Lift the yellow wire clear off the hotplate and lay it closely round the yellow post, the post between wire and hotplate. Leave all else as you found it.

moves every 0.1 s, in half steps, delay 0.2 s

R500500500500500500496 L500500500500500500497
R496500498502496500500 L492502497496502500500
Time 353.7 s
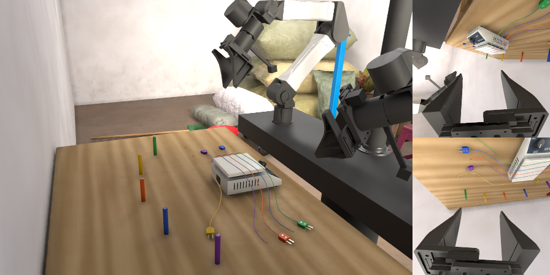C521 R515556504444572460538479410075 L561571421438546563441526423075

R491502493504492500488 L479502491490506501490
R482508484508484503500 L458504483480512502500
R473516475513474506486 L434510476470520500490
R466526468515464506500 L415520468464528502500
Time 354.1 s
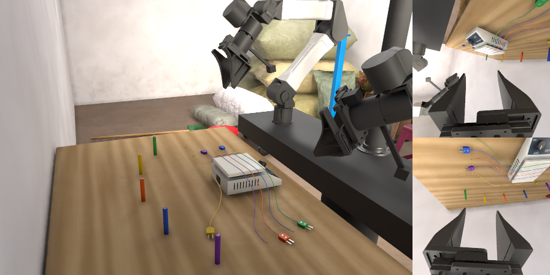C521 R515557503446573459540480411059 L558571420439549563440523424062

R462536465517460508487 L406530463462534502489
R458546461517458508500 L402538458462538500500
R458554461517458508487 L406540459466542498490
R456564461517456508500 L406542459468544498500
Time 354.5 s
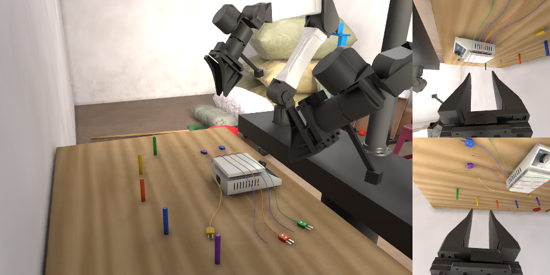C521 R509561498452576456557489419032 L545574415448561559429507430041

R458570461517456508496 L408546461472546497497
R456578461515456508500 L404552460476548497500
R458584463515456508500 L404560458480550498500
R460586463513458508500 L408562459484550498500
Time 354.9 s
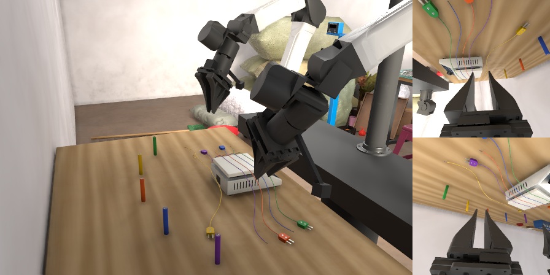C521 R500574490461579452579502439015 L524583407467575557411494456028

R464584466511460507500 L416560460488546497500
R471572470509466507500 L433552468492538497500
R480552480505476505500 L452538476494528497500
R488528486504486502500 L476522485496516498500
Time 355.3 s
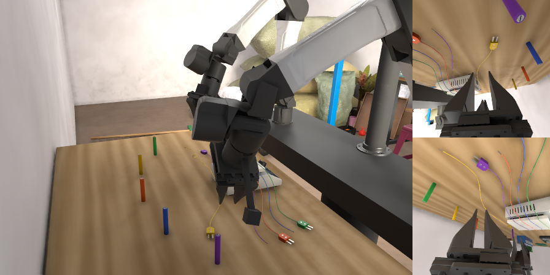C521 R493590484470581450592511462015 L507593399485581557401492485028

L489512493498508498500
R496502496500496502500
hold
hold
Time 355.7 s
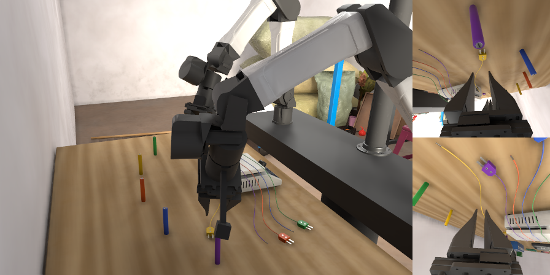C521 R491595482473582450594512470015 L503597397491582557400493495028

R495510493 L496510500
R489524487 L492524499500500500500
R488536484 L490536499
R486542484 L490544501
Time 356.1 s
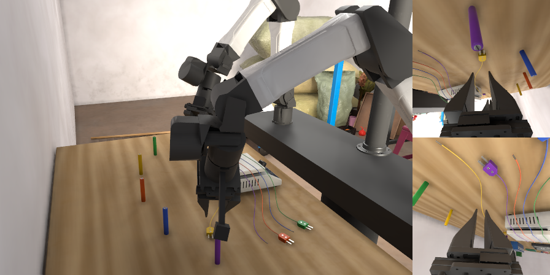C521 R490596482473582450595513470015 L502598397492582557400493495028

R489538489 L492542501500498500500
R493530493 L494532503
R496520498 L498522504
R496516498 L498518502
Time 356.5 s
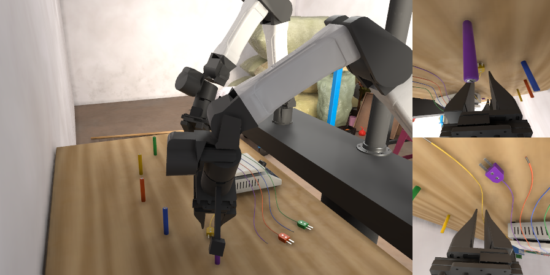C521 R488603479473582449595513471015 L501605397491582557400493495028

R498510498 L500514502
hold
hold
R500502500500502500485 L498508500500500500472
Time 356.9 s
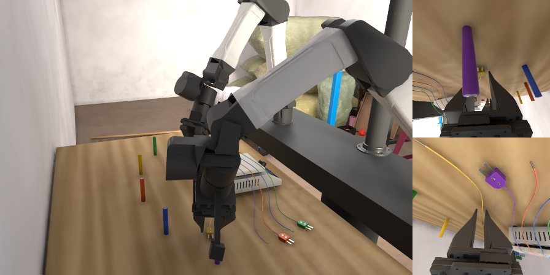C521 R488605479473582449595513471015 L500607398491582557400493495028

hold
hold
L492508501
hold
hold
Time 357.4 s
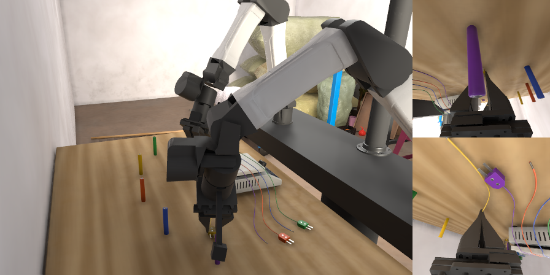C521 R488605479473582449595513471000 L501607398492582557400495494015

hold
hold
hold
hold
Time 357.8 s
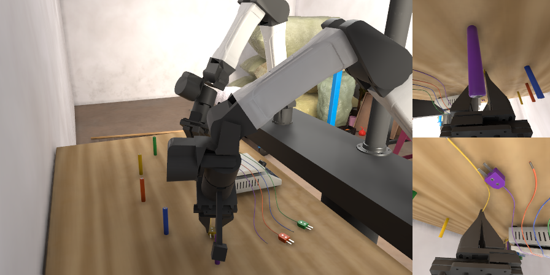C521 R488605479473582449595513471000 L501607398492582557400495494015

R498498500
R490486497498508500500 L489502505500494504500
R480468496496514498500 L487496509500484504500
R467448492493526495500 L484486518498474504500
R457436489491536493500 L483478524498466504500
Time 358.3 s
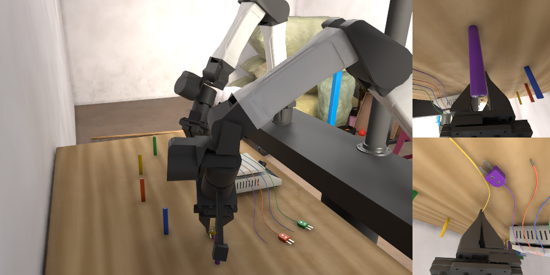C521 R488605479473582450594513470000 L501607398492582557400495493015

R449438488489546493500 L485478526500462504500
R445448485487550492500 L487484525500464502500
R441460487485552490500 L491488523500468500500
R441470487485552490500 L494490519500472500500
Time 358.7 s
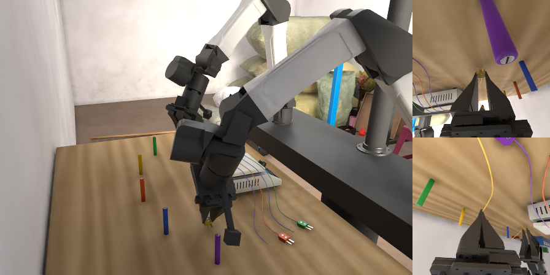C521 R479593476464580452584506447000 L499604403478582553405493471015

R437478489487552490500 L496492518500476502500
R429484488487554490500 L496494518500476502500
R419492486485554490500 L494494517498478502500
R413500488485554490500 L494494517498478500500
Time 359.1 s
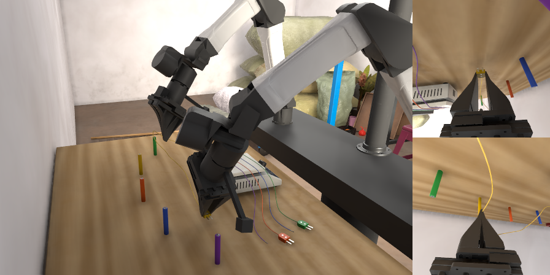C521 R467587474453578458563496422000 L498602406469582549411493455015

R407508489487552490500 L494494515500478500500
R408512491487550490500 L496496516500478500500
R424512493489540491500 L496494514500480502500
R446510496493530493500 L494494513500480502500
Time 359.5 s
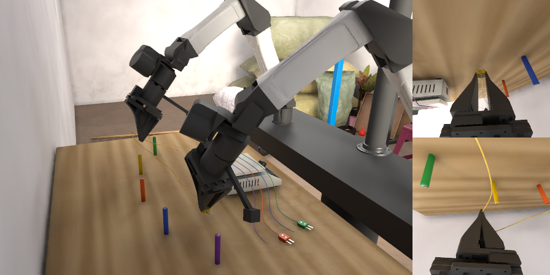C521 R450587471445577468533485407000 L497602410463582544418493443015

R470508500496518496500
hold
hold
hold
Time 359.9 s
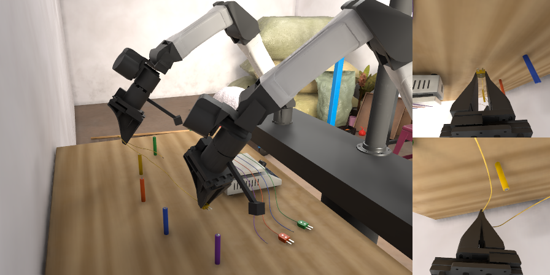C521 R441588470442577474516479403000 L497601412458582540424493435015

R500522502502502498500 L500500498
R500542504504502496500 L503504494
R500562504509500495500 L507510491498498500500
R502570504509500495500 L512514485
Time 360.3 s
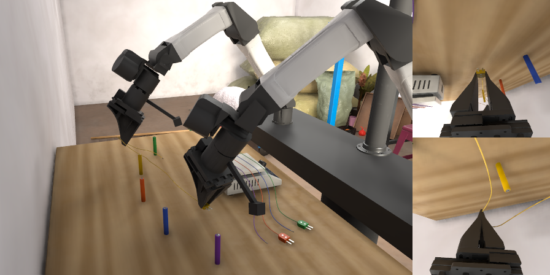C521 R441591470443578474516480403000 L497602412458582540424493435015

R515564510511498495500 L514512482
R535550514511496495500 L513510479
R554532518511494495500 L510506483
R566514518511492495500 L508504487
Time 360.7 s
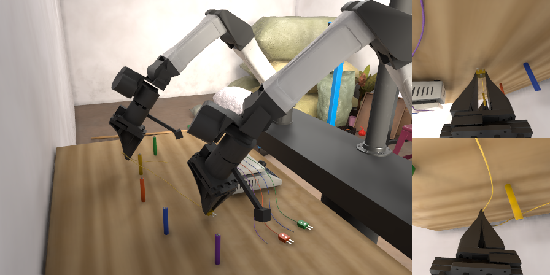C521 R442601471445581478515484403000 L499604410459582539425493435015

R568502508510490499500 L505502493
R565500494508486501500 L505500495
R557500477508484501500 L505498495
R545498463506484501500 L503498494
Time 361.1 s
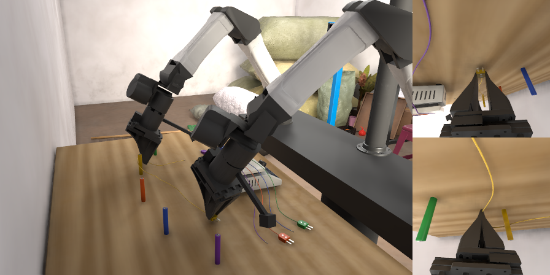C521 R456606473450584481521490403000 L501606407459583538425493434015

R535498458506484503500 L500498496
R529500461504484502500 L500498498
R519500474 L496502504
L491506507
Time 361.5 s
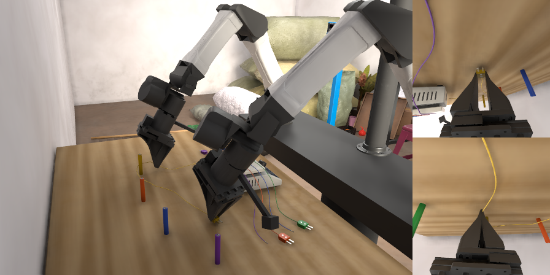C521 R464606467452585479530494405000 L502606406459583538425493434015

L491506507
hold
hold
hold
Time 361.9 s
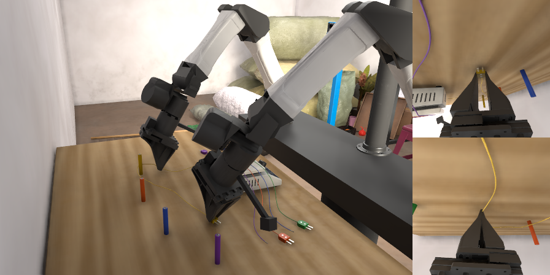C521 R466606464452585478533494406000 L501607407459582539425493435015

L496500500502500500515
hold
hold
hold
R498498500502500500518
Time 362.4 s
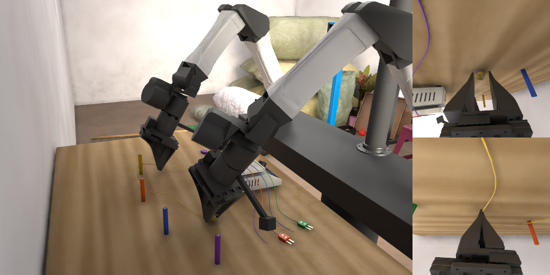C521 R466606464452585478533494406000 L501607407458582539425493435030

L500502502500500500500
hold
hold
R502498502 L500500498
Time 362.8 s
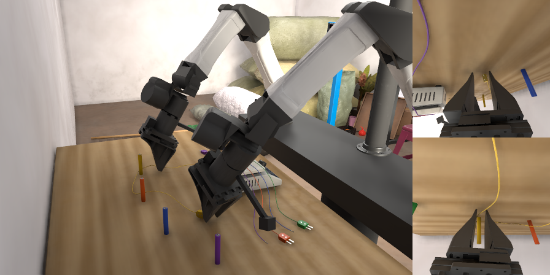C521 R466606464452585478533494406016 L501607407458582539425493435030

R504484504 L502486498
R505466507 L506468497
R507442509 L511444495
R510424515500500502511 L517424494500500502507
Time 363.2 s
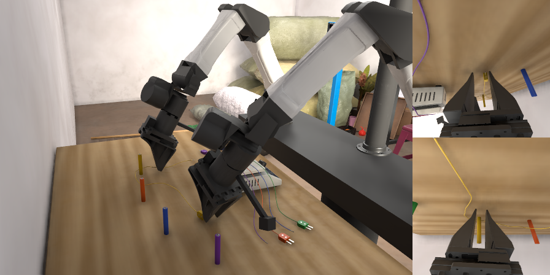C521 R466605464452585478533494406018 L501606407458582539425493435030

R517414528 L533414490
R521412541500498500518 L550412486500500500513
R524412553 L562414483
R528416556500498498505 L565420481
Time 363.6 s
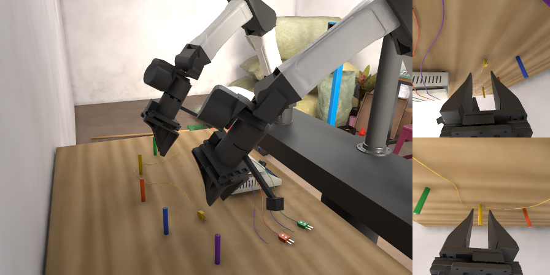C521 R468592467451585478533494406029 L504594406457582539425492434037

R525430547 L556436484
R520450537 L544454489
R512472522502500500500 L527474495
R507486509 L514488500500502498503
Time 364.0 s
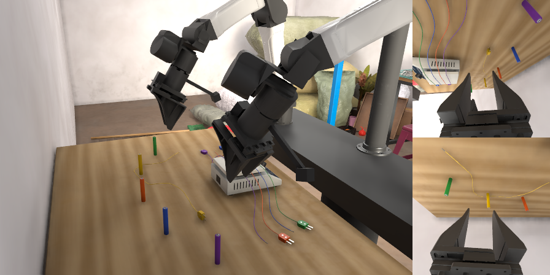C521 R472577476452585477534494406045 L515579402457582539425492434043

hold
hold
hold
hold
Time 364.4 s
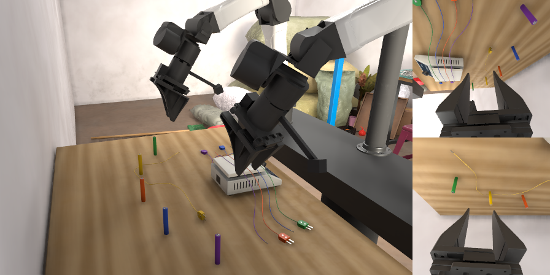C521 R473573478452585478533495406045 L518576401458582539425493434046

hold
hold
hold
hold
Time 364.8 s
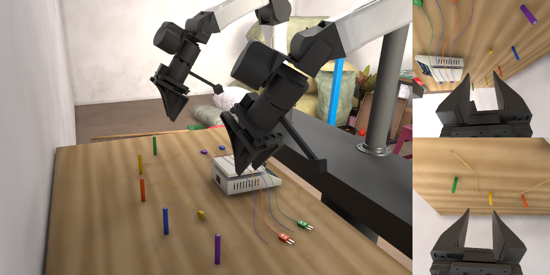C521 R473573478452585478533495406045 L518576401458582539425493434046

hold
hold
hold
hold
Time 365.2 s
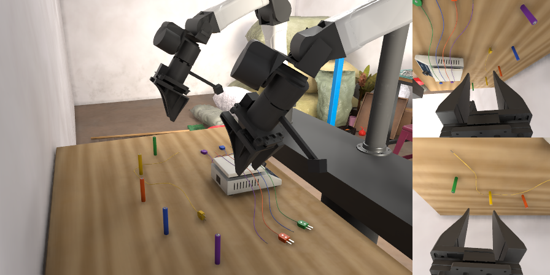C521 R473573478452585478533495406045 L518576401458582539425493434046

done
